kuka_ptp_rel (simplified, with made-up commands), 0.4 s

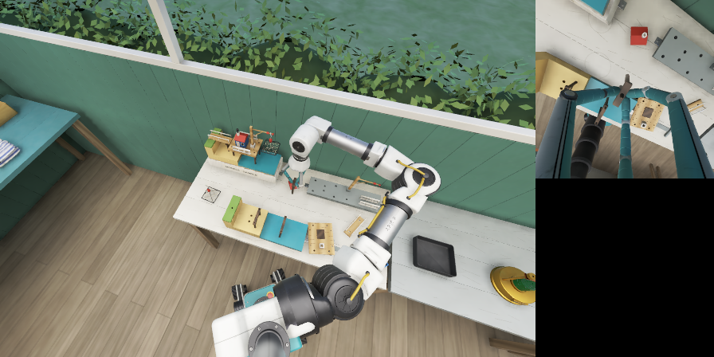R joints 116 64 -111 104 -80 90 -15, 469 -295 259, 0 -1 -100, -60 -80 1, 8, tips 0 -15 199, 6 5 197, -5 5 197. Torso joints 393. Base. Camera 55 -32 1102, 48 -15 -86, -31 -95 0

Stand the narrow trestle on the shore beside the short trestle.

PTP_REL {A1 -1.31, A2 -11.40, A3 1.58, A4 2.69, A5 2.38, A6 -3.36, A7 13.31}
GRIP(0.0)
SET_index({index_x 1.0, index_y -0.5, index_z 0.8})
SET_middle({middle_x -1.2, middle_y -0.6, middle_z 0.8})
